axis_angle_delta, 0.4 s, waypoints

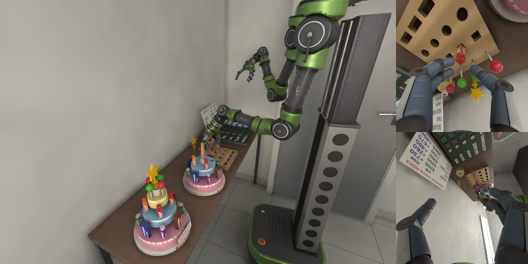R 409 -439 1262, 31 53 -79, -87 50 0, 100, tips 0 -59 146, 12 58 147, -12 58 147. L 525 51 935, 12 -17 -98, 80 60 0, 28, tips 0 23 145, 12 -22 146, -12 -22 147. Base. Camera 230 1056 1514, 32 -85 -42, -94 -34 -5

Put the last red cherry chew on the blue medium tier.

right position: 0.0 0.0 0.0; rotation: -0.65 -0.59 0.47 0.3; gripper: 10.0; thumb: 0.0 -0.1 0.0; index: 0.0 0.0 0.0; middle: 0.0 0.0 0.0
left position: -0.1 0.3 -2.9; rotation: 0.00 -0.37 0.93 1.0; gripper: 2.8; thumb: 0.0 0.0 0.0; index: 0.0 0.0 0.0; middle: 0.0 0.0 0.0
base: 0.0 0.0 0.0
